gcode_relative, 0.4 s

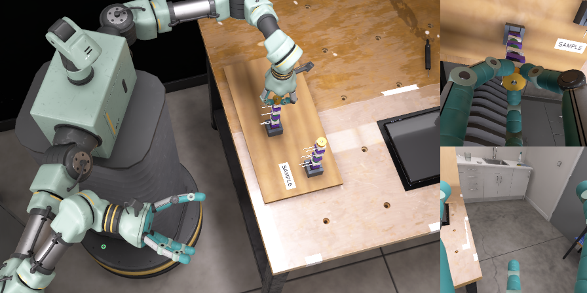R 420 -372 563, 100 3 -7, 0 -94 -34, 142, tips 0 -82 147, 71 41 147, -71 41 147. L 522 180 227, 0 0 -100, 93 -37 0, 20, tips 0 17 146, 15 1 144, -19 -10 146. Camera 583 -677 1749, -12 40 -91, 97 23 -2

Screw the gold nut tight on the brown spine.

T1 G91 G1 X-0.5 Y-2.4 Z-0.5
T2 G91 G1 X0.4 Y-2.5 Z0.3 A0.2 B-0.1 C-1.0 S0.0
T2 M100 (thumb) 0.0 3.4 3.5
T2 M100 (index) -2.6 -11.9 5.7
T2 M100 (middle) -4.4 2.0 2.4
